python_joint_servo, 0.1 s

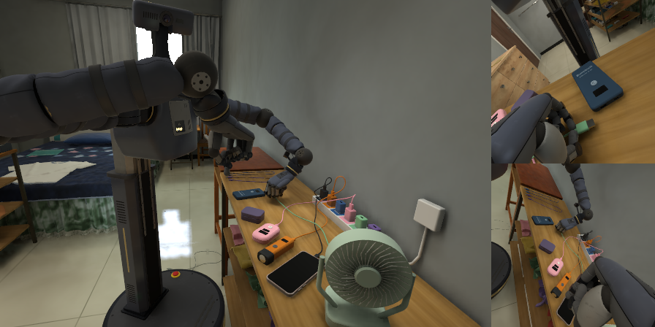R joints 85 82 -71 120 117 -72 -35, 400 -270 274, 0 0 -100, 29 96 0, 0, tips 21 44 80, 17 48 125, 7 44 74, -10 40 66, -21 35 61. L joints 74 43 -102 83 119 -80 -106, 424 211 7, -9 6 -99, 77 64 -3, 0, tips 18 -37 106, 19 -52 108, 7 -44 70, -10 -41 62, -21 -40 56. Torso joints 680. Base. Camera 593 -754 442, -29 92 -28, 95 30 3
right.servo_j([1.475, 1.426, -1.234, 2.097, 2.046, -1.250, -0.618])
right.gripper.move(0.000)
right.move_thumb(0.021, 0.044, 0.080)
right.move_index(0.017, 0.048, 0.125)
right.move_middle(0.007, 0.044, 0.074)
right.move_ring(-0.010, 0.040, 0.066)
right.move_little(-0.021, 0.035, 0.061)
left.servo_j([1.295, 0.748, -1.788, 1.455, 2.072, -1.392, -1.853])
left.gripper.move(0.000)
left.move_thumb(0.018, -0.037, 0.106)
left.move_index(0.019, -0.052, 0.108)
left.move_middle(0.007, -0.044, 0.070)
left.move_ring(-0.010, -0.041, 0.062)
left.move_little(-0.021, -0.040, 0.056)
torso.move(0.680)
base.move(0.000, 0.000, 0.000)

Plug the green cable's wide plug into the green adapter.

right.servo_j([1.474, 1.426, -1.235, 2.097, 2.045, -1.248, -0.619])
right.move_index(0.018, 0.048, 0.124)
left.servo_j([1.340, 0.765, -1.800, 1.491, 2.096, -1.406, -1.831])
left.move_thumb(0.018, -0.039, 0.104)
left.move_index(0.020, -0.049, 0.105)
torso.move(0.681)
